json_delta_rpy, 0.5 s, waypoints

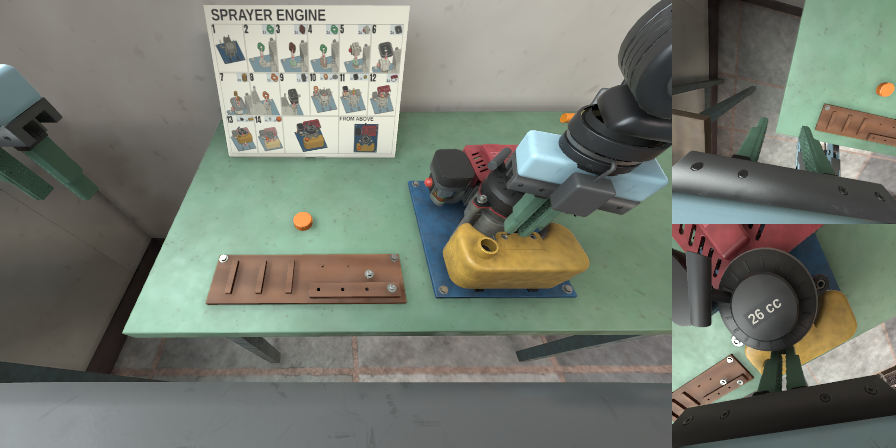R 409 -251 120, 0 0 -100, -34 -94 0, 7. L 414 320 188, 0 0 -100, 0 -100 0, 44. Base. Head 0 54. Camera 213 0 397, 58 0 -81, 0 -100 0

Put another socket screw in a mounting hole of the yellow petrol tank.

{"right": {"position": {"x": 0.2, "y": 0.2, "z": -6.5}, "rotation": {"roll": 0.0, "pitch": -0.2, "yaw": -0.1}, "grip": 0.04}, "left": {"position": {"x": -0.2, "y": 0.0, "z": 0.0}}}
